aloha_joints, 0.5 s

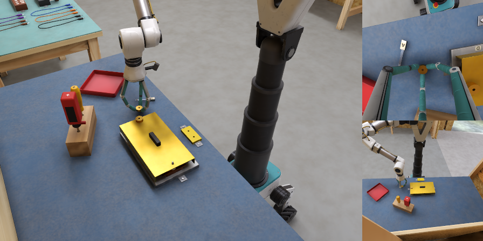R joints 80 58 -121 119 63 -59 26, 435 -271 23, 0 0 -100, 72 69 0, 22, tips 0 -17 199, 15 9 199, -15 9 199. Torso joints 526. Base. Camera 885 592 808, -45 -59 -67, -79 61 0
[1.397, 1.013, -2.115, 2.077, 1.098, -1.036, 0.459, 0.13, 0.000, -0.017, 0.199, 0.015, 0.009, 0.199, -0.015, 0.009, 0.199, 0.526, 0.000, 0.000, 0.000]

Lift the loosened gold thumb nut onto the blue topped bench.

[1.381, 1.006, -2.116, 2.062, 1.087, -1.021, 0.473, 0.04, 0.000, -0.014, 0.198, 0.010, 0.005, 0.197, -0.012, 0.007, 0.198, 0.526, 0.000, 0.000, 0.000]
